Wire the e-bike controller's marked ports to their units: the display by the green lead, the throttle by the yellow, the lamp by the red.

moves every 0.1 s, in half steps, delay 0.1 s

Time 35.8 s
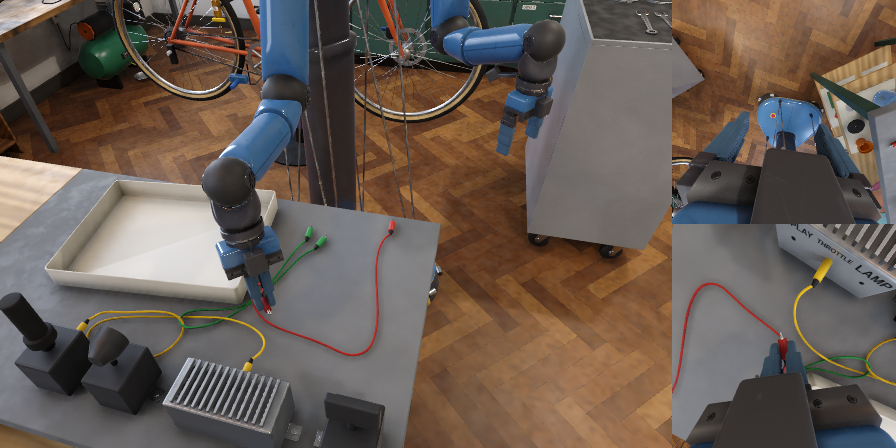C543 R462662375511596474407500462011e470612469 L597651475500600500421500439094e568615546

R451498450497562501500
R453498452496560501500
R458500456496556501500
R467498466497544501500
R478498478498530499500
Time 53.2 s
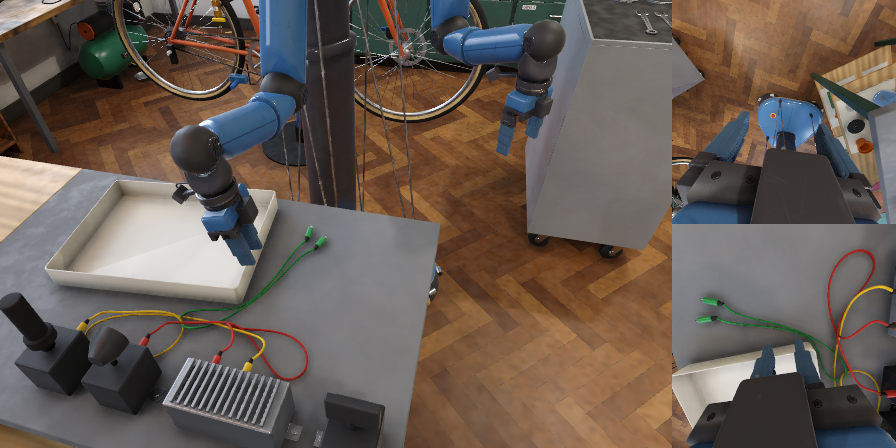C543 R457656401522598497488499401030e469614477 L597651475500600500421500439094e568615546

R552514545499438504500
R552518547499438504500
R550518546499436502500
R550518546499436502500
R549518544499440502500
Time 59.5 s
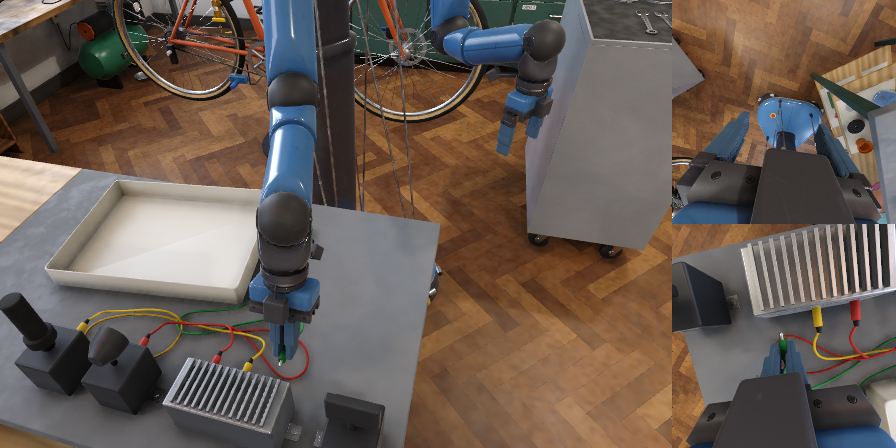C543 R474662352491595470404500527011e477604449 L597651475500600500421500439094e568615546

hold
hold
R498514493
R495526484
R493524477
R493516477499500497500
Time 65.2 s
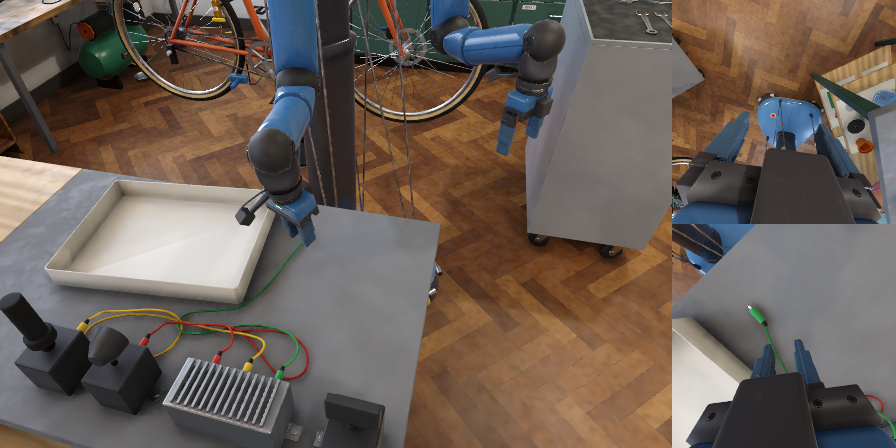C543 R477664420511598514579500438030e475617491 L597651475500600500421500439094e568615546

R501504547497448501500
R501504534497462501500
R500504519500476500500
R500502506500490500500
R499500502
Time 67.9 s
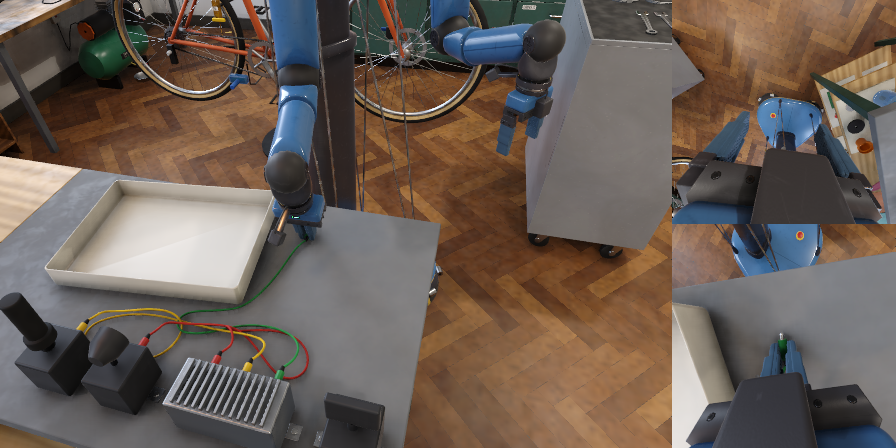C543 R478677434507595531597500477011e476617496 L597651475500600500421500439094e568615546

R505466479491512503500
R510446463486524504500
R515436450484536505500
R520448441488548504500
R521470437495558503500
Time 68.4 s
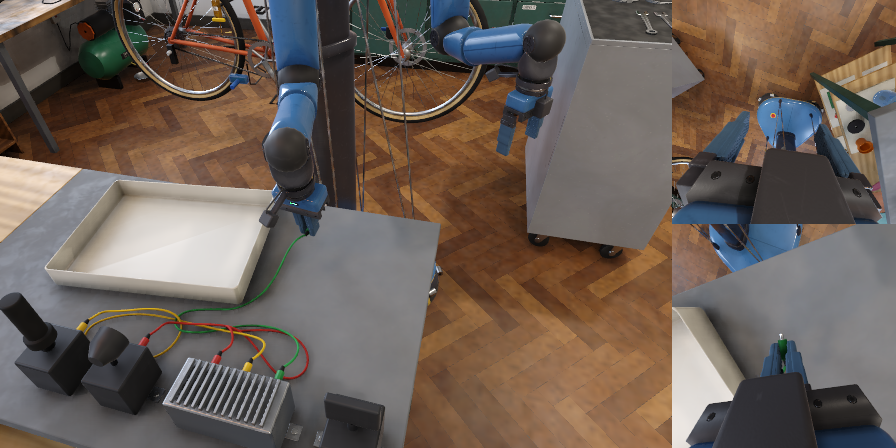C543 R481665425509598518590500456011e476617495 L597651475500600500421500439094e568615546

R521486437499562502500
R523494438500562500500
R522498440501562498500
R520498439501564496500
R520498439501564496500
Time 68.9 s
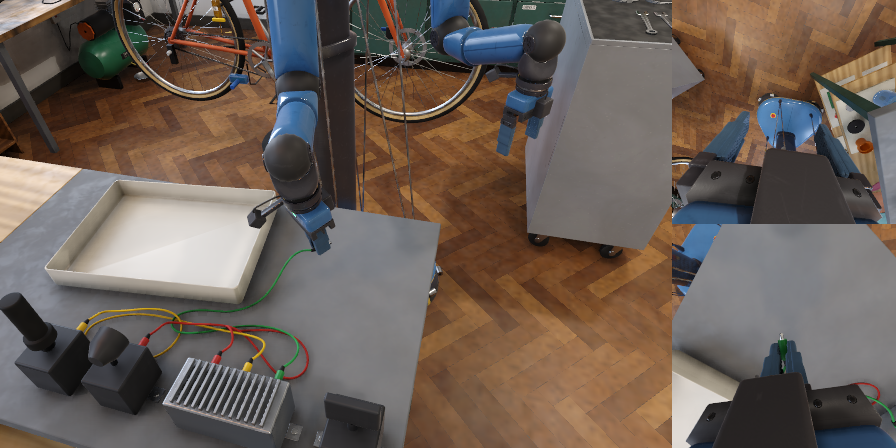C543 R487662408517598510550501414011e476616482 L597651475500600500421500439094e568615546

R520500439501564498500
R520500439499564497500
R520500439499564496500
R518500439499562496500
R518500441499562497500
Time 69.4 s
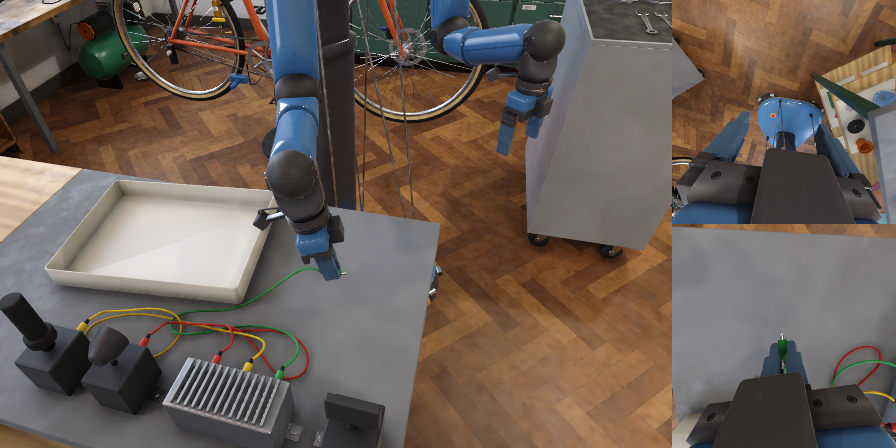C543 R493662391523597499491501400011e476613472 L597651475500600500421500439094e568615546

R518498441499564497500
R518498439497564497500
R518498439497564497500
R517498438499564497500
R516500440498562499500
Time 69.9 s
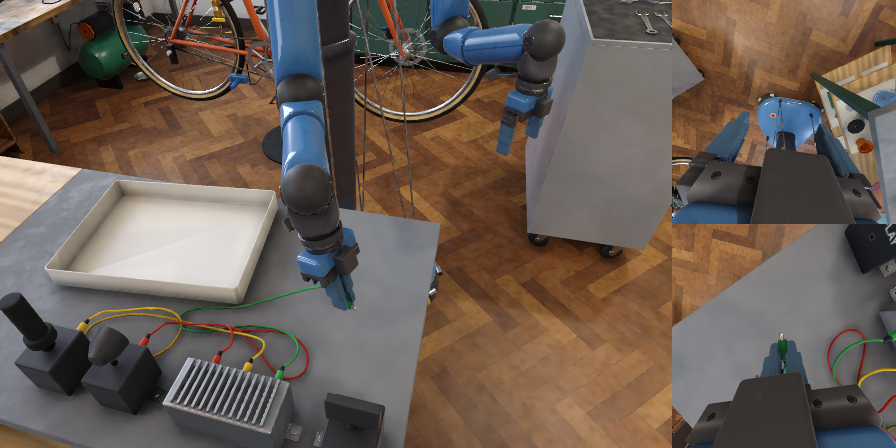C543 R498662374520597484436501423011e478611464 L597651475500600500421500439094e568615546

R516500440496562499500
R516498440496564499500
R514498439496564499500
R513498441496564499500
R513498441496562499500
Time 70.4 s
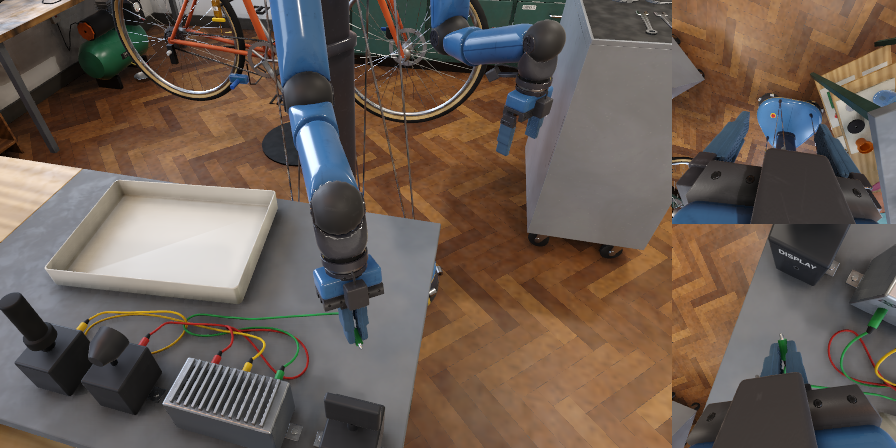C543 R502663357508596473404500473011e483605453 L597651475500600500421500439094e568615546

R515498444496560501500
R513498449496558501500
R511498461498546499500
R506498475498530499500
R502498488498514499500
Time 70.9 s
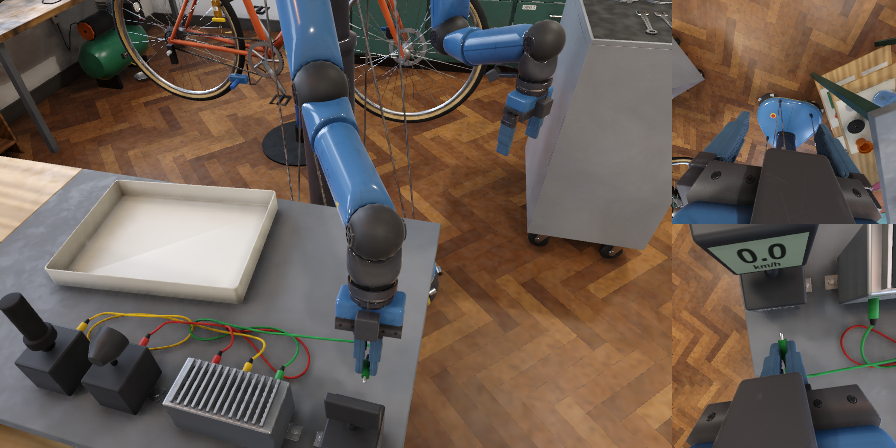C543 R506663344493595471403500523011e490594438 L597651475500600500421500439094e568615546

hold
R500498500
hold
hold
hold
hold
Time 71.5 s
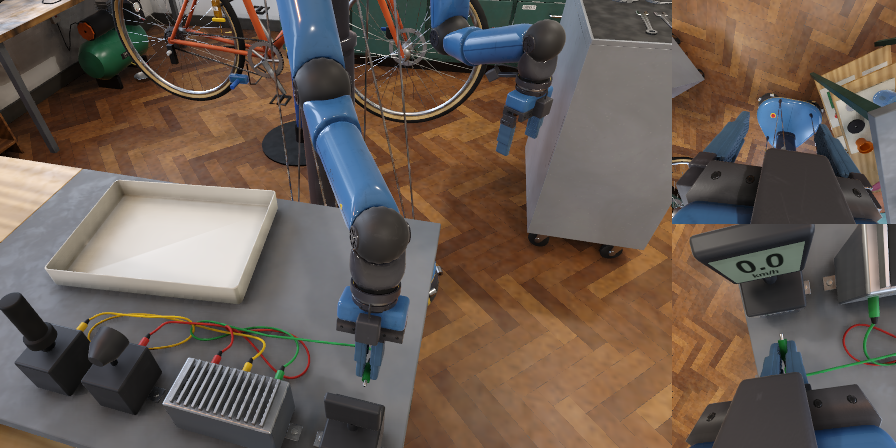C543 R506662343492595470404500526011e491592436 L597651475500600500421500439094e568615546

hold
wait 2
R500498500500502500500 L500502500
Re500510500 L500508500e500508500
Re499522504 L500516500e500518500
Re499532504 L499524502e500528500
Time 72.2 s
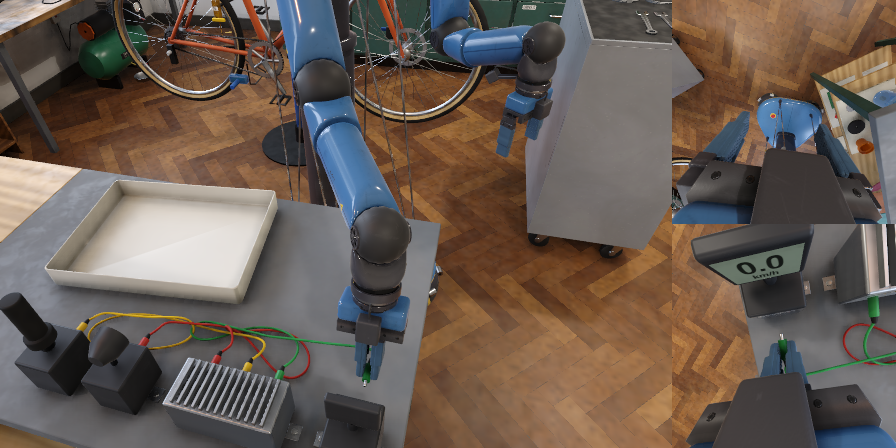C543 R506662343492595470404500527011e491593436 L597652475500600500421500439094e568616546

Re499536504 L500530500e500532500
Re499538504 L500534500e500536500
Re499538502 L500534500e500536500
Re500536500 L500534500e500534500
R499500502e500530500 L500530500e500530500
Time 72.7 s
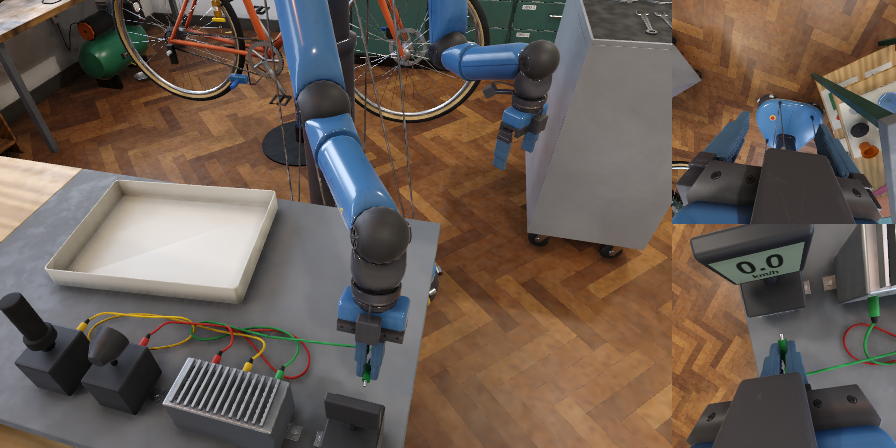C543 R506662343492595470404500527011e491603437 L597661475500600500421500439094e568624546

Re500524500 L500524500e500526500
L499516502e500518500
R500500500
hold
L500500500
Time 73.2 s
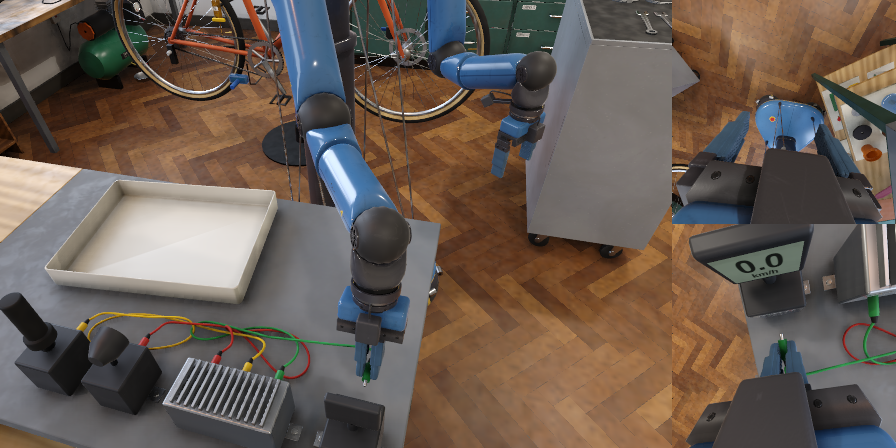C543 R506662343492595470404500527011e491609438 L597666475500600500421500439094e568630546

hold
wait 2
R497512491
R496524482499498502500
R495522477
R493516477500500500500
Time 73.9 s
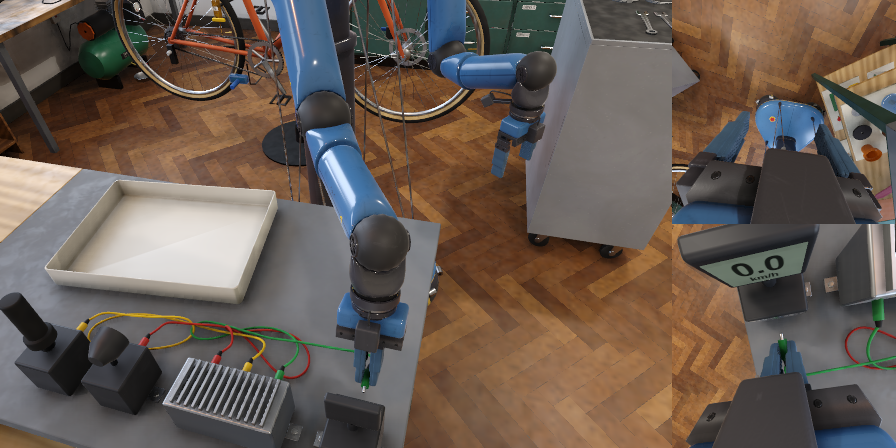C543 R506665341492595470404500527011e491607436 L597666475500600500421500439094e568630546

R494506479
R495500484
R494498485
R495498484
R496498480
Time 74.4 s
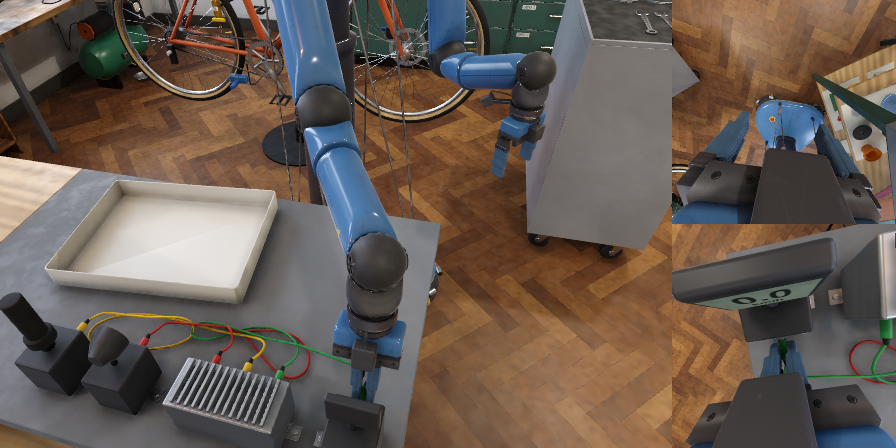C543 R504667336491595471404499527011e491601430 L597666475500600500421500439094e568630546

R495498477
hold
hold
hold
hold
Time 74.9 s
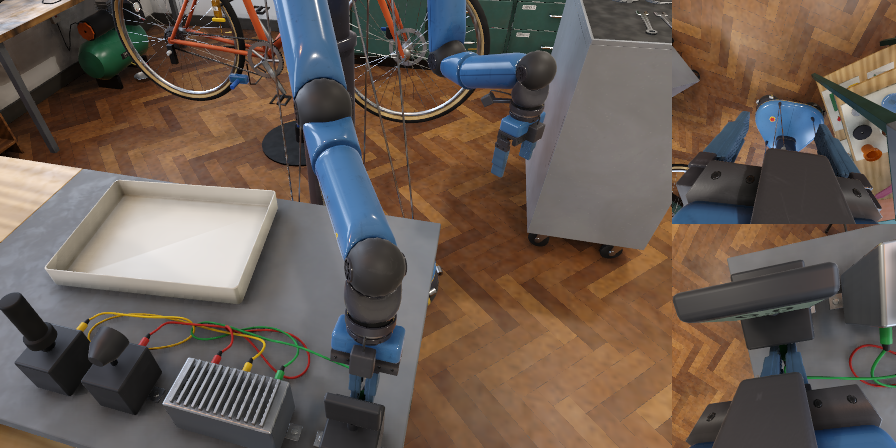C543 R504667334492596472404499527011e491597427 L597666475500600500421500439094e568630546

R499500496
R503500503
hold
hold
hold
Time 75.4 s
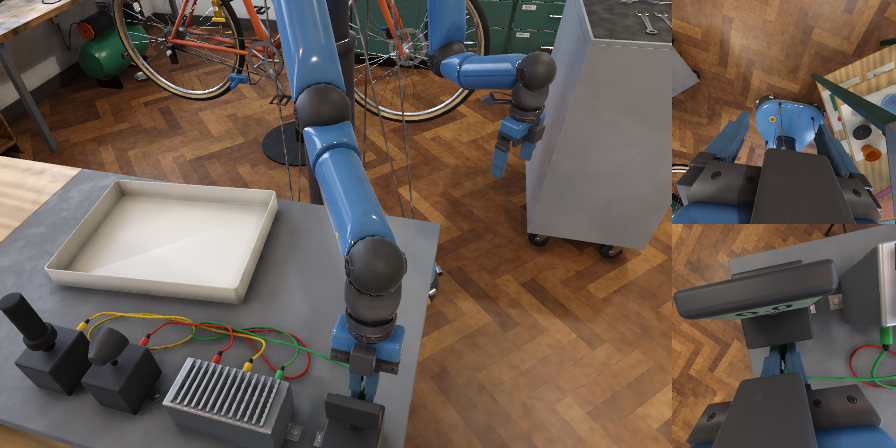C543 R504667334491595470404500527011e491600429 L597666474500600500421500439094e568630545

hold
R501500503500500500519
hold
hold
hold
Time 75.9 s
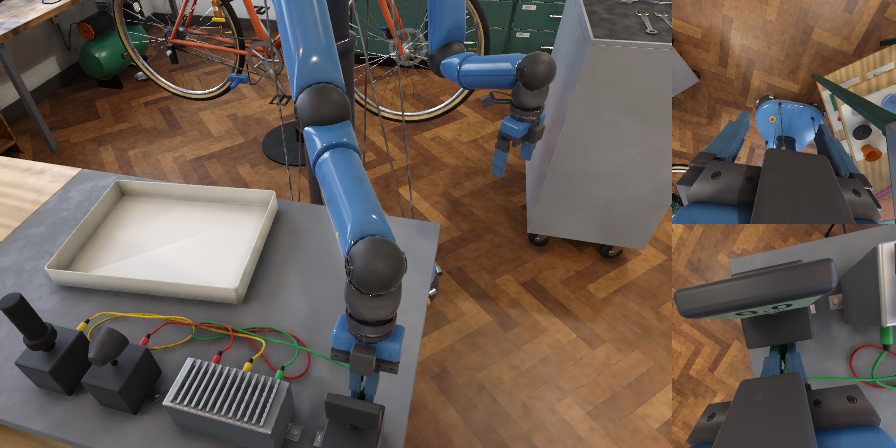C543 R504668334491595470404500527016e491600429 L597666475500600500421500439094e568630546

hold
hold
R500496500
R502480507
R503460516500500500510
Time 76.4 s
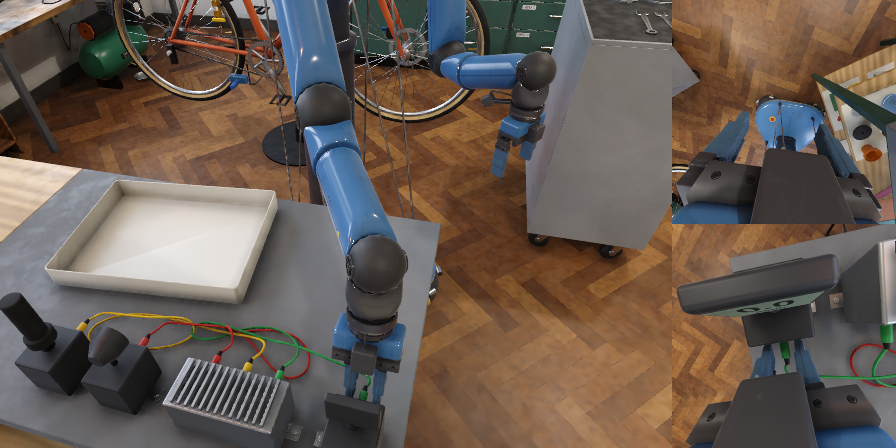C543 R504667335491595470404500527030e491600429 L597666475500600500421500439094e568630546

R501440534
R499428554500500500532
R494436576
R488448587500500500540
R485458590502500501536
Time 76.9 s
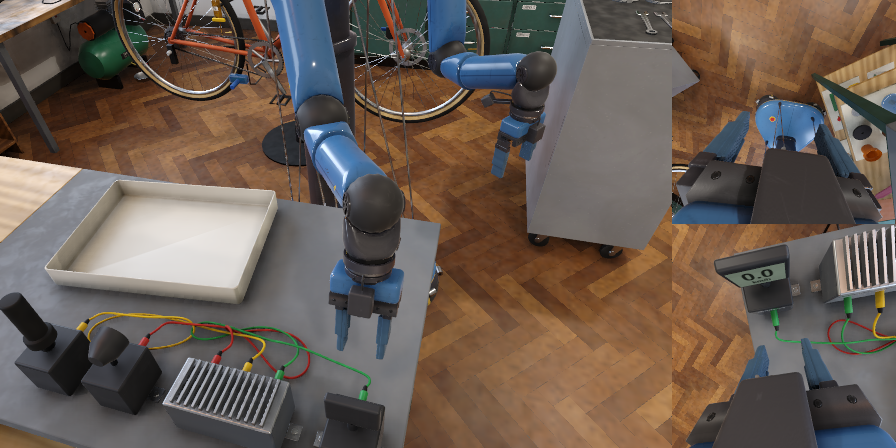C543 R503651349492595470404500526055e490611440 L597666475500600500421500439094e568630546

R485462588502500501532
R488468572
R491478552
R496488526
R499498508
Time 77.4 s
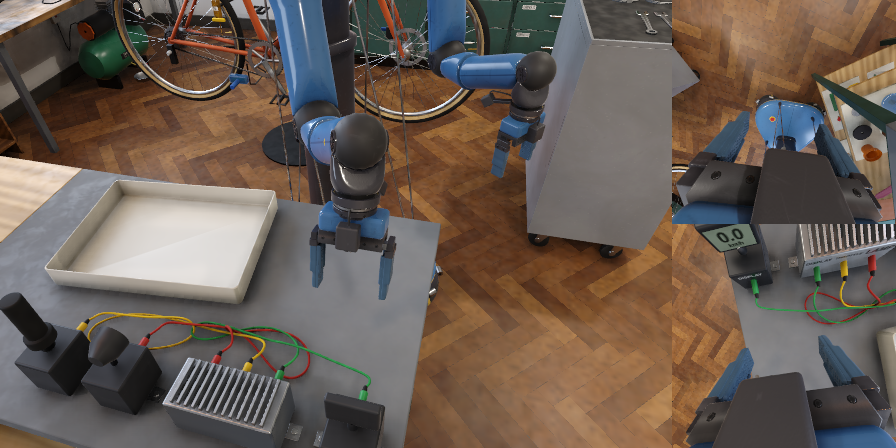C543 R500642368492595470404500526094e487621454 L597666475500600500421500439094e568630546

hold
hold
hold
hold
hold
hold
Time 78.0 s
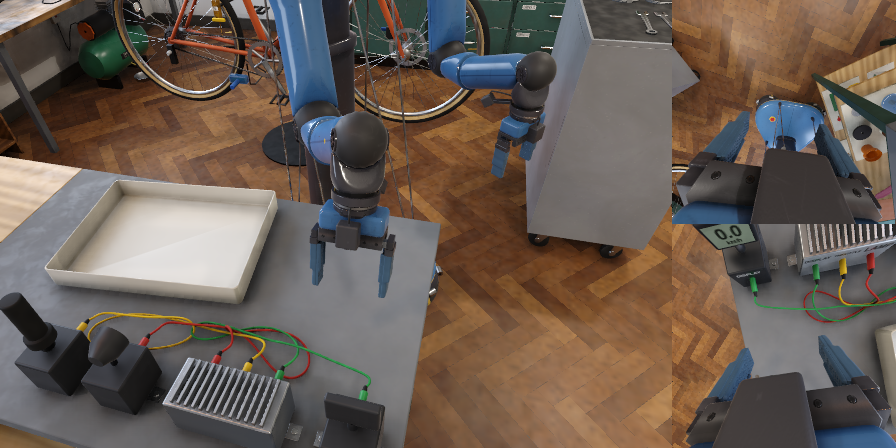C543 R500642368492595470404500526094e487621455 L597666475500600500421500439094e568630546

hold
hold
hold
hold
hold
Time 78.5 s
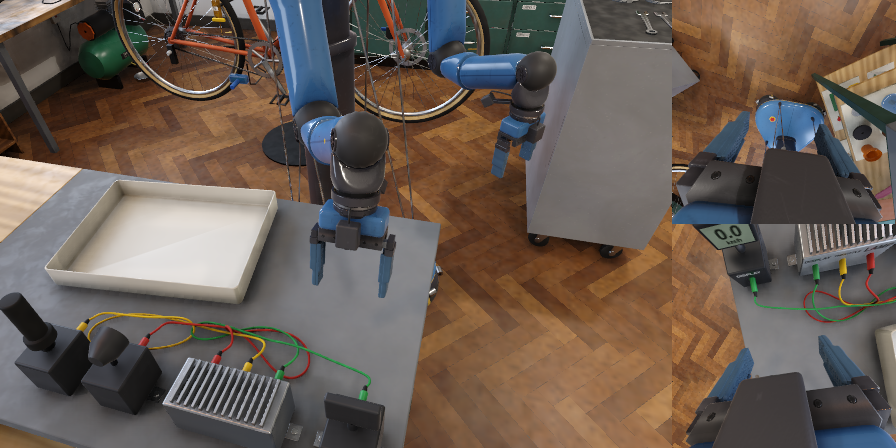C543 R500642368492595470404500526094e487621455 L597666475500600500421500439094e568630546

hold
hold
hold
hold
hold
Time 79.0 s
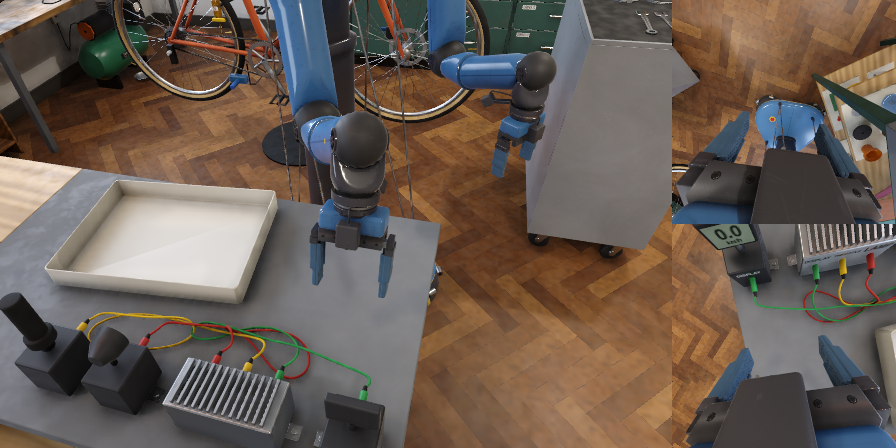C543 R500642368492595470404500526094e487621455 L597666475500600500421500439094e568630546

done
